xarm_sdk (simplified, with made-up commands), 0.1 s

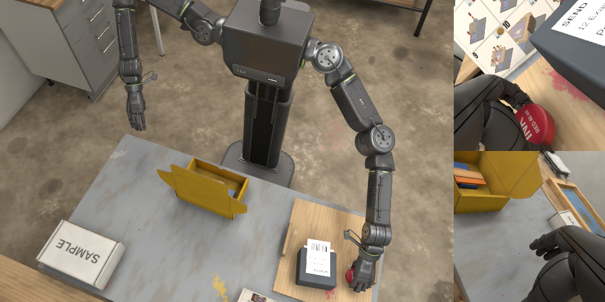R 342 -382 1046, 0 0 -100, 90 44 0, 81, tips 12 -11 103, 18 89 104, 3 89 105, -10 90 102, -24 87 86. L 589 518 892, 0 0 -100, -99 -12 0, 49, tips 13 -8 104, 18 -69 105, 3 -71 105, -11 -65 102, -23 -66 92. Base. Camera 972 227 2109, -49 -20 -85, -37 93 -1
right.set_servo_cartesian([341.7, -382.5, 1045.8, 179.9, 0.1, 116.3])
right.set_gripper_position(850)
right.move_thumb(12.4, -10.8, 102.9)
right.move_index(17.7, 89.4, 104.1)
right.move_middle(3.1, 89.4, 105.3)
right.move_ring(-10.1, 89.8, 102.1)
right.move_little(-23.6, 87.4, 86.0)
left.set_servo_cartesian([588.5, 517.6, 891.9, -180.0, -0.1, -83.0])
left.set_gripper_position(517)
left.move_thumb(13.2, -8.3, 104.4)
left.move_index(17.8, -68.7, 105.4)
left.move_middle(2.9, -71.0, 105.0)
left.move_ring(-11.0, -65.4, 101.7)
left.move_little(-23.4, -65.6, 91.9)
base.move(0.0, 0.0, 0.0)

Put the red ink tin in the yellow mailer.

right.set_servo_cartesian([341.6, -382.5, 1045.8, 179.9, 0.1, 116.3])
right.set_gripper_position(844)
right.move_thumb(12.5, -10.6, 102.7)
right.move_index(17.6, 88.6, 104.4)
right.move_middle(3.1, 89.6, 105.3)
right.move_ring(-10.0, 89.9, 102.0)
right.move_little(-23.6, 87.6, 86.0)
left.set_servo_cartesian([588.5, 517.0, 936.0, -180.0, -0.1, -83.0])
left.set_gripper_position(365)
left.move_thumb(13.3, -26.6, 101.7)
left.move_index(17.4, -57.6, 104.3)
left.move_middle(3.1, -64.9, 104.1)
left.move_ring(-10.8, -63.4, 101.3)
left.move_little(-23.5, -65.4, 91.9)
base.move(0.1, 0.0, 0.0)
